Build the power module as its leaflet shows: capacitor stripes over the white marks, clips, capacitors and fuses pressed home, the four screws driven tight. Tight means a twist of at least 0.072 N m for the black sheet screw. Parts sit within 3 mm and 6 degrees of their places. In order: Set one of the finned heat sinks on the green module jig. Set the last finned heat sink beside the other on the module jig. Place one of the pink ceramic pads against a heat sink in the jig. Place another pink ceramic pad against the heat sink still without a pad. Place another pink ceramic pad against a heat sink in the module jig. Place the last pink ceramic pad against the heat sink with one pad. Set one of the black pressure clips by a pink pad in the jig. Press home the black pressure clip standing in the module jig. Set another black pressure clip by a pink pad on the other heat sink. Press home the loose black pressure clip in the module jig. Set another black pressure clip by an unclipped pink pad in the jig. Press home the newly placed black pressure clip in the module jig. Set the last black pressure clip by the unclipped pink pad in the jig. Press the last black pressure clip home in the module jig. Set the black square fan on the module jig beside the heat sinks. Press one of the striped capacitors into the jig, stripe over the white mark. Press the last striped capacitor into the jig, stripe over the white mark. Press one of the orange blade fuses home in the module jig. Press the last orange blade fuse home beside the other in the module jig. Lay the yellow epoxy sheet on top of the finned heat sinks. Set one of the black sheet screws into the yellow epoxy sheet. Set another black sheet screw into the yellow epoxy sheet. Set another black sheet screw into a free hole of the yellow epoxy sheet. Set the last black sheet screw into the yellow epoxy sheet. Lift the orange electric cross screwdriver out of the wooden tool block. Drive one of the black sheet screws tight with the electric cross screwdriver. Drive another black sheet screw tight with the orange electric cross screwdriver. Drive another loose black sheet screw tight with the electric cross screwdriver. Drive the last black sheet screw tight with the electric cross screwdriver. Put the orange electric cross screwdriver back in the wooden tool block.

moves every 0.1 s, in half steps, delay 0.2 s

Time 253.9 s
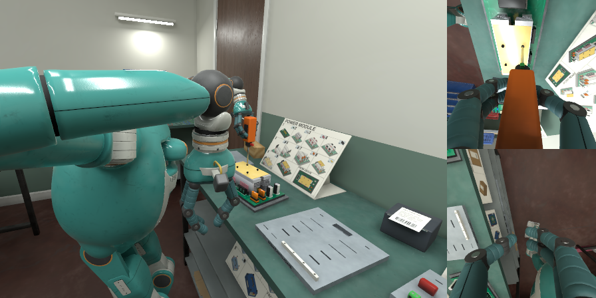C518 R495566338500600500405500469014t500484645i512514646m488515646e432513298 L530559485527587458584500554035t500526645i512473646m488474646e461513562

hold
hold
hold
hold
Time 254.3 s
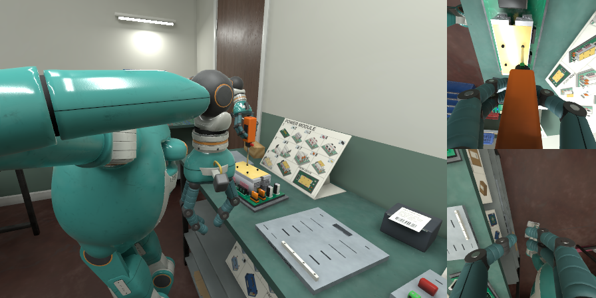C518 R495566338500600500405500469014t500484645i512514646m488515646e432513298 L530559485527587458584500554035t500526645i512473646m488474646e461513562

hold
L499520502
hold
hold
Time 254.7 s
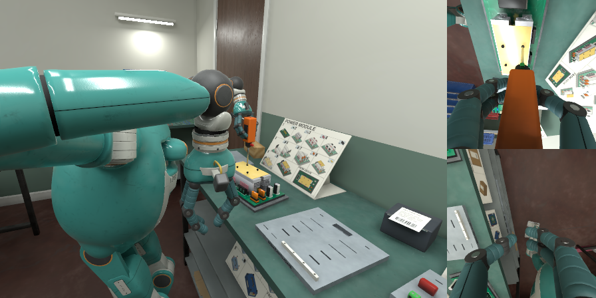C518 R495566338500600500405500469014t500484645i512514646m488515646e432513298 L530559485527587458584500554035t500526645i512473646m488474646e461513562

L501520503
hold
hold
hold
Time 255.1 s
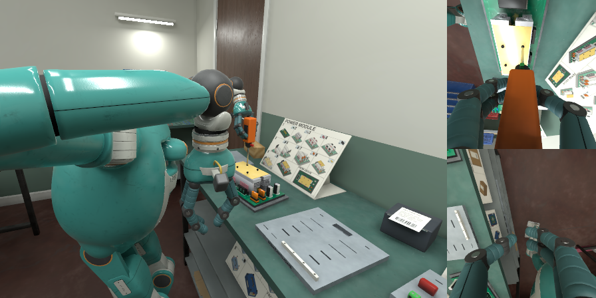C518 R495566338500600500405500469014t500484645i512514646m488515646e432513298 L530559485527587458584500554035t500526645i512473646m488474646e461513562

hold
hold
L500520500
hold
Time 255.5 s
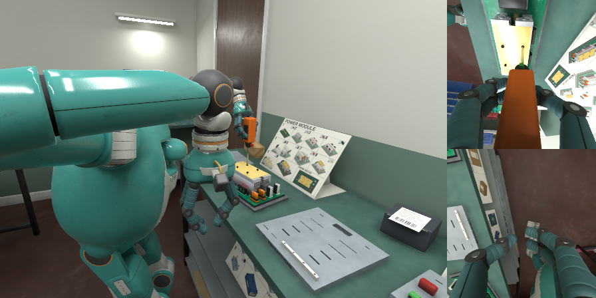C518 R495566338500600500405500469014t500484645i512514646m488515646e432513298 L530559485527587458584500555035t500525644i512473646m488473646e461513562

hold
hold
hold
hold
L499512502502500501500
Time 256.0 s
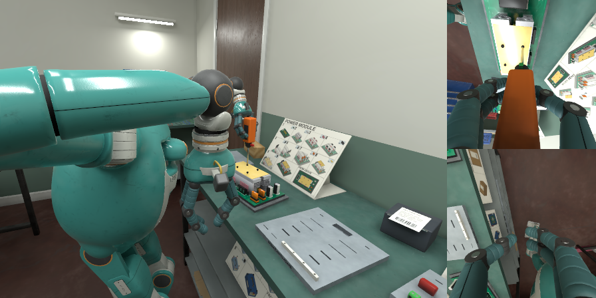C518 R495566338500600500405500469014t500484645i512514646m488515646e432513298 L530559485527587458583501556035t500525644i512472646m488473646e461513562

L497504501502492501500
L498502499502488501500
L498500499502486501500
L498498499502488501500
